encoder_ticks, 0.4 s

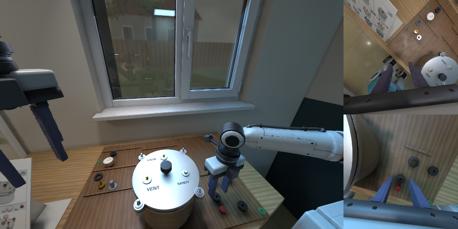R joints 97 48 -102 110 93 -83 -135, 432 -209 62, 0 0 -100, 27 -96 0, 51. L joints 150 48 -113 108 -47 102 116, 340 226 339, 1 1 -100, 86 -50 0, 50. Torso joints 360. Base. Camera 162 -8 514, 91 -7 -41, -8 -100 0
3157,2595,889,3296,3102,1109,515,51,3760,2594,763,3278,1516,3206,3370,50,360,0,0,2048

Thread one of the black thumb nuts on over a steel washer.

3119,2591,874,3293,3063,1141,521,51,3760,2594,763,3278,1516,3206,3369,50,360,0,0,2048
